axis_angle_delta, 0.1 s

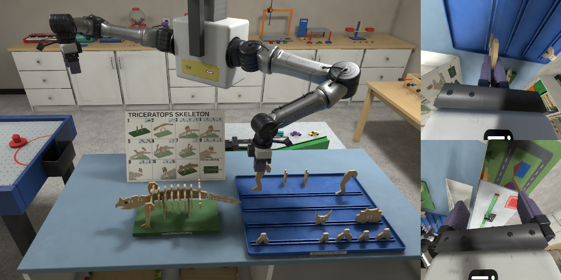R 462 -388 420, 0 0 -100, -40 -91 0, 94. L 324 441 161, -1 0 -100, 80 60 -1, 6. Base. Camera 1126 765 813, -70 -47 -53, -56 83 0

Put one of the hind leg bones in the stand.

right position: 0.0 0.0 0.0
left position: 4.0 -1.4 2.6; rotation: -0.02 0.88 -0.47 0.1; gripper: 0.0
base: 0.0 0.0 0.0
